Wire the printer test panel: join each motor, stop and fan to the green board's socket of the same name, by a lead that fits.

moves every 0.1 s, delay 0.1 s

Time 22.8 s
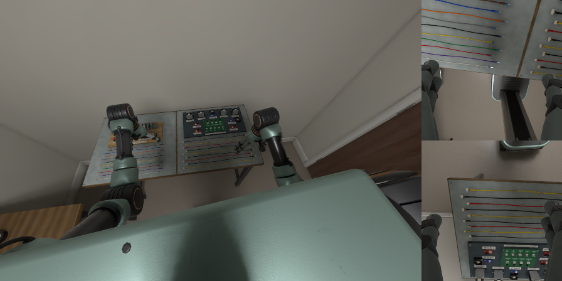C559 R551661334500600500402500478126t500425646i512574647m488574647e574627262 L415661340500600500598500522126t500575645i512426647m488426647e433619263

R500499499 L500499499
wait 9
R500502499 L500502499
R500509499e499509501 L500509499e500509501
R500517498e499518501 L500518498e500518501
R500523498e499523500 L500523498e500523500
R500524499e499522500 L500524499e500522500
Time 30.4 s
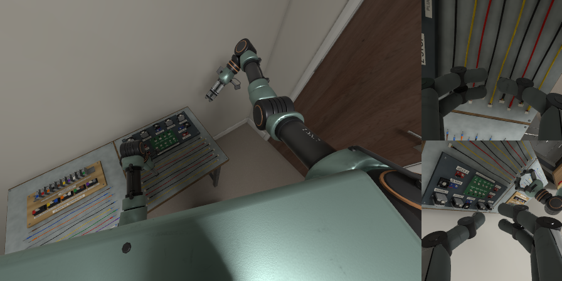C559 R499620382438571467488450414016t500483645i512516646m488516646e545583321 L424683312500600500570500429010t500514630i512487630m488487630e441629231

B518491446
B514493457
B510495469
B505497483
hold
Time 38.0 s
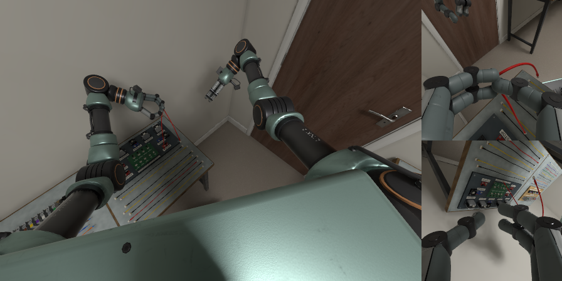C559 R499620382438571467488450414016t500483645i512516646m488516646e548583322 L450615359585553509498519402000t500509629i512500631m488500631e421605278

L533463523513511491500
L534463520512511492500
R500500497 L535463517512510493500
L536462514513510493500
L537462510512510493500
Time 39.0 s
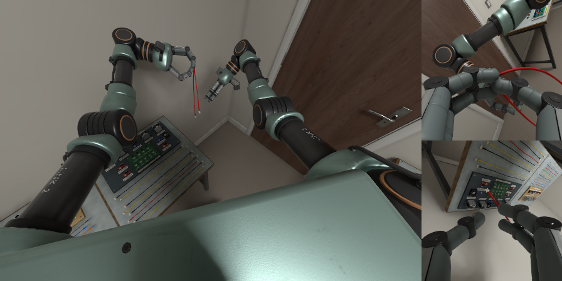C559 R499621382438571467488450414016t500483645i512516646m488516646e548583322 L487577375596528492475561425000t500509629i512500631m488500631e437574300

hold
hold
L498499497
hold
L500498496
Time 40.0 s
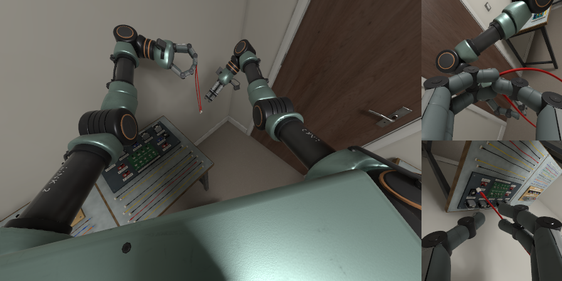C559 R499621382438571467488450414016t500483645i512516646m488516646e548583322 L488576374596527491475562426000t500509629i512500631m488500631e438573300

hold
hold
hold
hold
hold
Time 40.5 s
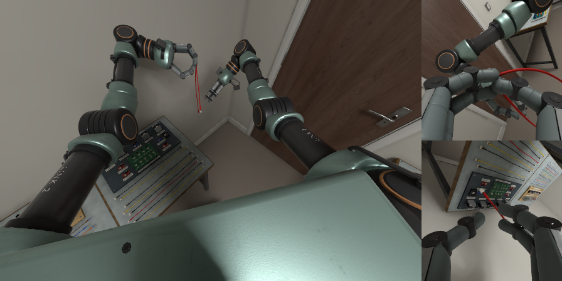C559 R499621382438571467488450414016t500483645i512516646m488516646e548583322 L488576374596527491475562426000t500509629i512500631m488500631e438573300

hold
hold
hold
L500499497
hold
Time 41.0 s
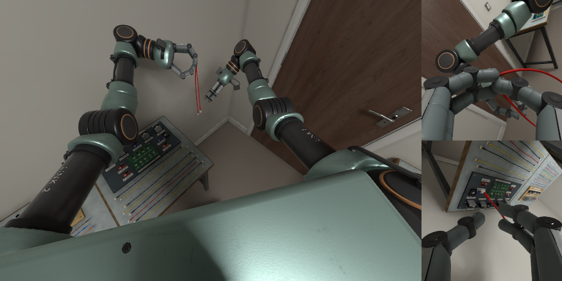C559 R499621382438571467488450414016t500483645i512516646m488516646e548583322 L488576374596527491475562426000t500509629i512500631m488500631e438573300

hold
R492511491502501495500t500498500i500502500m500502500
R484523484504503489500
R478529479506505486500
R479524480507507487500
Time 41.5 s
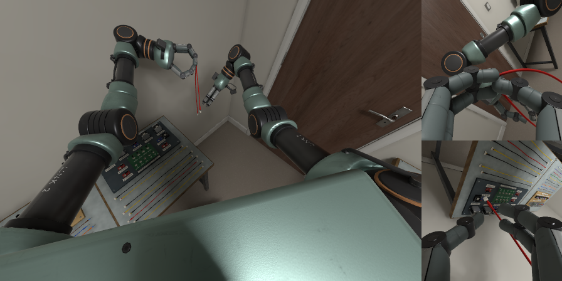C559 R495627378444578472481455413019t500481645i512517646m488517646e545589318 L488576374596528491475562426000t500509629i512500631m488500631e438573300

R480518484506508491500
R482512490504507494500
R485506498
R488503503
R488501506
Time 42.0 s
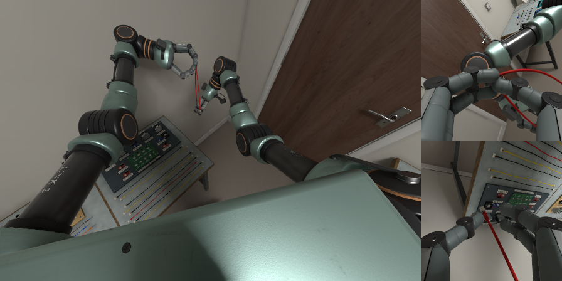C559 R486635374452586483467464412020t500481645i512518646m488518646e536600308 L488576374596527491475562426000t500509629i512500631m488500631e438573300

R489501505
R492500503501500500500
hold
hold
hold
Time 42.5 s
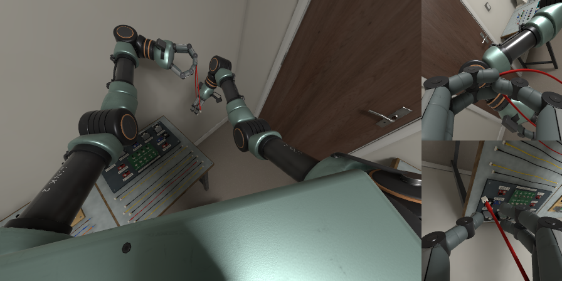C559 R482636376452586483468465412020t500481645i512518646m488518646e534596310 L488576374596527491475562426000t500509629i512500631m488500631e438573300

hold
hold
hold
R500499499
hold
hold
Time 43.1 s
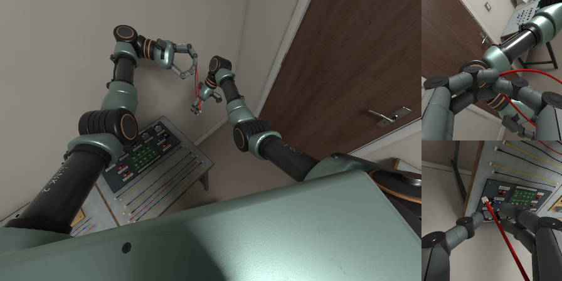C559 R482636377452586483468465412020t500481645i512518646m488518646e534596310 L488576374596527491475562426000t500509629i512500631m488500631e438573300

hold
R501498498
Rt500504500i500496500m500496500
R501498498i500495500m500495500
Rt500504500 L500499497
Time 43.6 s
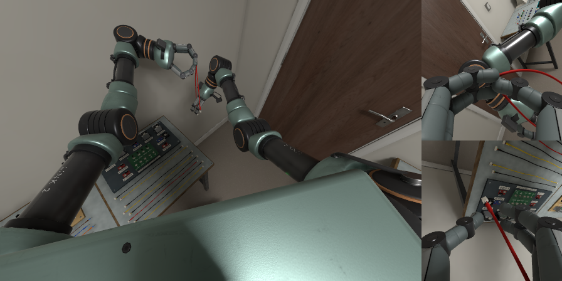C559 R482636377452586483468465412019t500481645i512517646m488517646e534596310 L488576374596527491475562426000t500509629i512500631m488500631e438573300

Rt500504500i500495500m500495500
Rt500504500i500495500m500495500
Rt500504500i500495500m500495500
Rt500504500i500495500m500495500
Rt500504500i500495500m500495500
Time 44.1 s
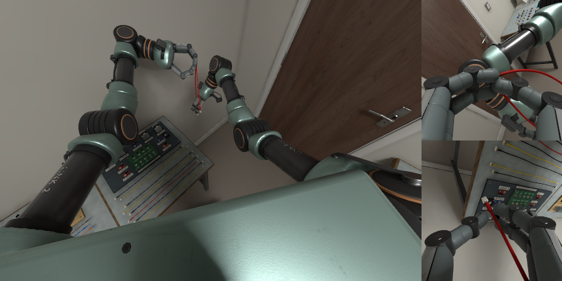C559 R482636377452586483468465412005t500488645i512510647m488510647e534596310 L488576374596527491475562426000t500509629i512500631m488500631e438573300

Rt500504500i500495500m500495500
Rt500504500i500495500m500495500
Rt500504500i500494500m500495500
Rt500501499i500498499m500499499
Rt500505498i500495498m500497499
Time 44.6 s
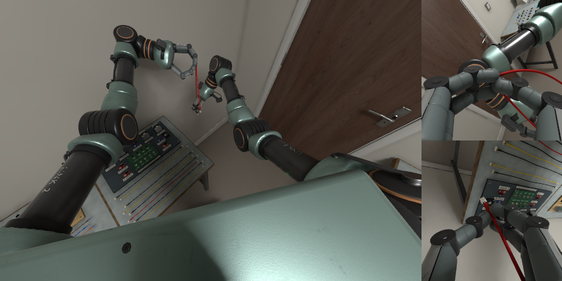C559 R482636377452586483468465412000t500492646i512506648m488504647e534596310 L488576374596527491475562426000t500509629i512500631m488500631e438573300

Ri500494497m500497498
Rt500506498
Rm500497499
hold
hold
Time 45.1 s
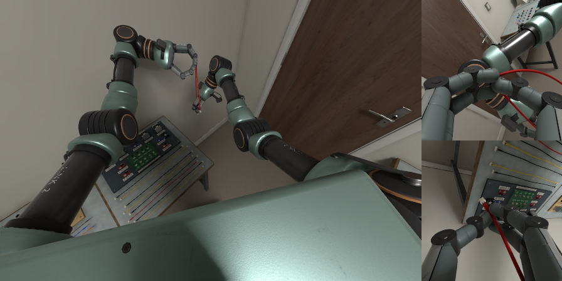C559 R482636377452586483468465412000t500493646i512505647m488502646e534596310 L488576374596527491475562426000t500509629i512500631m488500631e438573300

Rt500504498i500496498m500499499
Rt500499499i500501499m500505500
Rt500493500i500508499m500511500
Rt500491500i500510499m500512500
Rt500491501i500510500m500510501
Rt500496500i500505500
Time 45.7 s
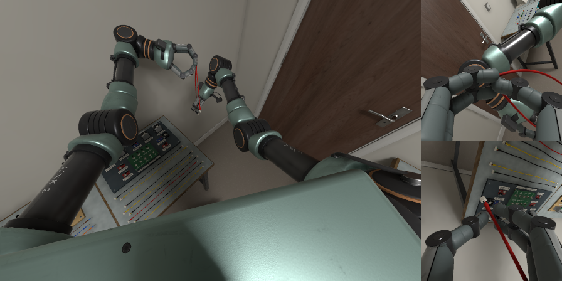C559 R482636377452586483468465412008t500486645i512512646m488511646e534596310 L488576374596527491475562426000t500509629i512500631m488500631e438573300

hold
Rm500501500
hold
hold
hold
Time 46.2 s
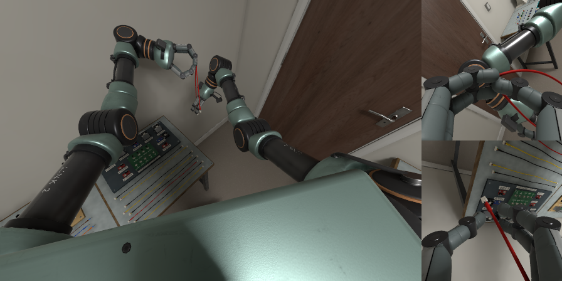C559 R482636377452586483468465412014t500484645i512515646m488515647e534596310 L488576374596527491475562426000t500509629i512500631m488500631e438573300

hold
hold
hold
hold
R501499498
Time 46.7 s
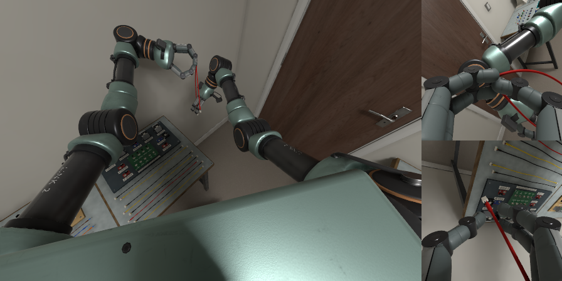C559 R482636377452586483468465412014t500484645i512515646m488515647e534596310 L488576374596527491475562426000t500509629i512500631m488500631e438573300

Rt500504500i500496500m500496500
Rm500495500
Rt500505500i500496500m500495500
Rt500505500i500495500m500495500
Rt500505500m500495500
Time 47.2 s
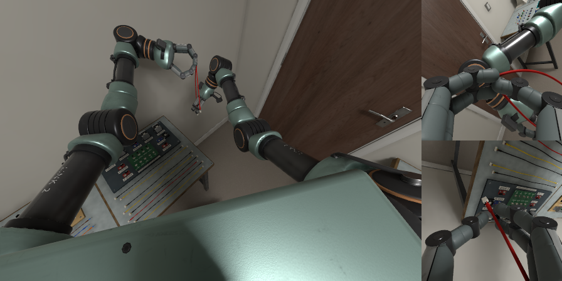C559 R482636376452586483468465412006t500488645i512512646m488511647e534596310 L488576374596527491475562426000t500509629i512500631m488500631e438573300

Rt500505500i500495500m500495500
Rt500504500i500495500m500495500
Rt500505500i500495500m500495500
Rt500505500i500499500m500495500
Rt500502499i500497499m500498499
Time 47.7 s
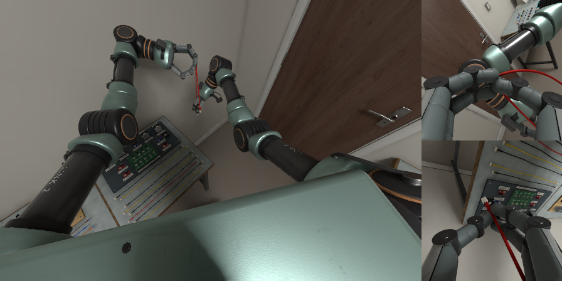C559 R482636376452586483468465412000t500493646i512507647m488504647e534596310 L488576374596527491475562426000t500509629i512500631m488500631e438573300

Rt500505498i500494498m500496498
hold
hold
hold
B501500506
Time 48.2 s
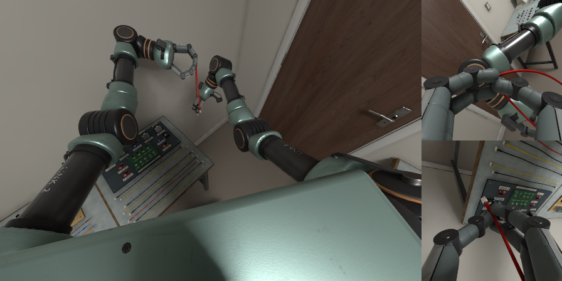C559 R482636377452586483468465412000t500494646i512507647m488503647e534596310 L488576374596527491475562426000t500509629i512500631m488500631e438573300

B502501517
B504503530
B506504542
B507504553
B508505562
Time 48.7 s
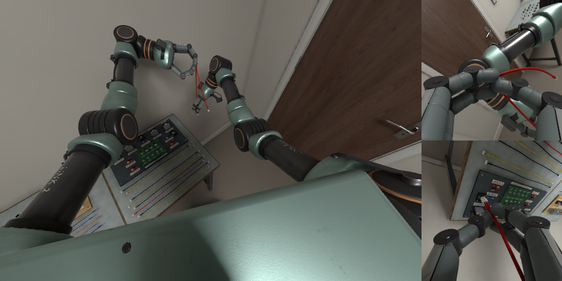C559 R482636377452586483468465412000t500494646i512507647m488503647e535596310 L488576374596528491475562426000t500509629i512500631m488500631e439573301

B509506571
Rt500505498 B510507576
B510507579
B511507582
B510507581
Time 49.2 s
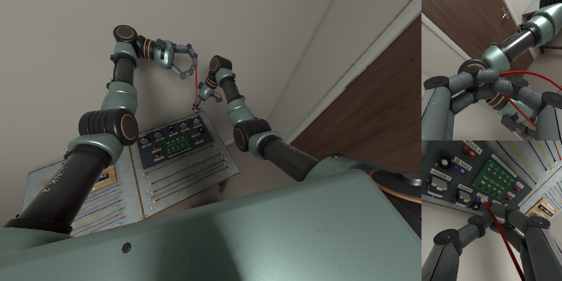C559 R482636376452586483468465412000t500494646i512507647m488503647e537596309 L488576374596527491475562426000t500509629i512500631m488500631e441573301

Ri500494498m500496499 B510507580
Rt500506498 B509506574
B509505568
B508505559
Rt500506497 B507504549
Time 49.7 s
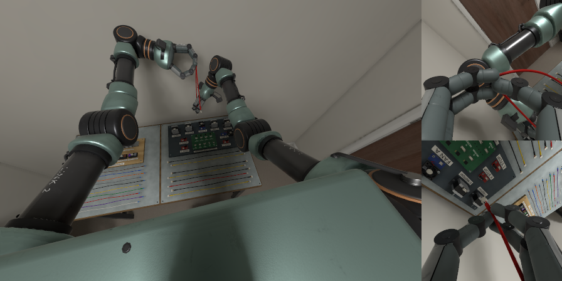C559 R483636376452586483468465412000t500494646i512507648m488503647e537596309 L488576374596527491476562426000t500509629i512500631m488500631e441573301

Rm500496498 B505503537
Ri500493497 B503502526
B501501513
hold
Rt500507497m500496498
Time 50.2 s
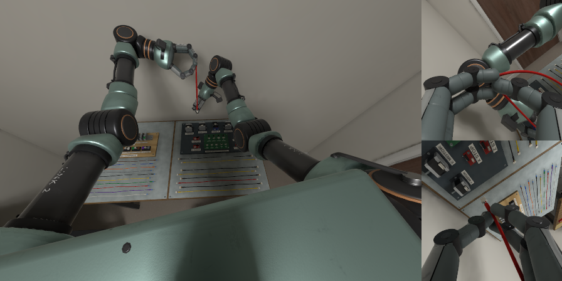C559 R483636376452586483467465412000t500494646i512507647m488502647e535596310 L488576374596527491476562426000t500509629i512500631m488500631e439573300

hold
hold
hold
hold
hold
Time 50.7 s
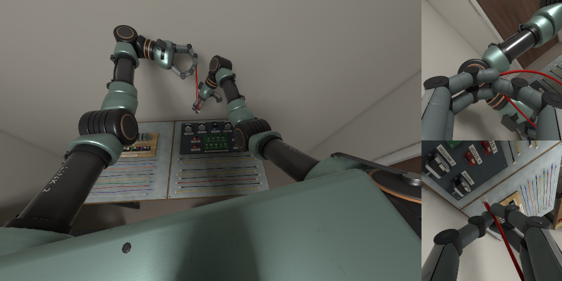C559 R482636377452586483468465412000t500494646i512507647m488502647e534596310 L488576374596527491475562426000t500509629i512500631m488500631e438573300

hold
hold
hold
hold
hold
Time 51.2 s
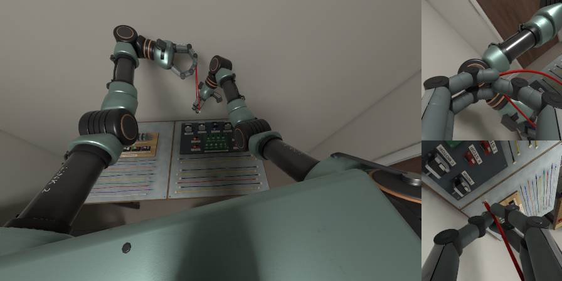C559 R482636377452586483468465412000t500494646i512507647m488502647e534596310 L488576374596527491475562426000t500509629i512500631m488500631e438573300

hold
R506503501500507499500 L499505498500498500500
R512507504500515498500 L498511499500497500500
R516510506500519498500 L497515500500496500500
R516509506500519498500 L497514501500496500500
